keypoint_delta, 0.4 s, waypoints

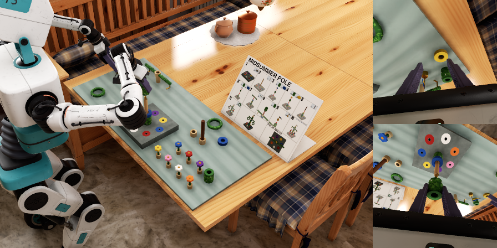R -171 1108 1434, 27 89 36, -81 0 59, 35. L -357 1279 1840, 45 89 5, -14 1 99, 66. Base. Camera 1351, 0 68 74, 100 0 0

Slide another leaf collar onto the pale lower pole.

R500501500496501503504501498 L495507517497499504500501504 B500500500
